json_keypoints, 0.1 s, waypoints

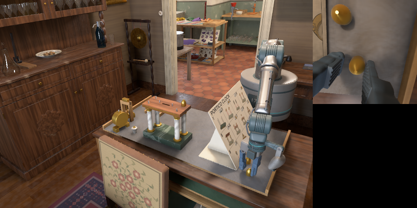R 759 133 38, 0 0 -100, 20 98 0, 34. Base. Camera 1617 285 796, -71 -54 -45, -58 81 -6
{"arm": {"points": [759.4, 133.2, 158.3, 753.7, 106.4, 38.4, 764.6, 159.2, 38.3]}, "base": [0.0, 0.0, 0.000]}

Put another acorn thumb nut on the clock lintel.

{"arm": {"points": [758.4, 132.0, 147.0, 752.9, 105.6, 27.0, 764.1, 158.3, 27.0]}, "base": [0.0, 0.5, 0.000]}
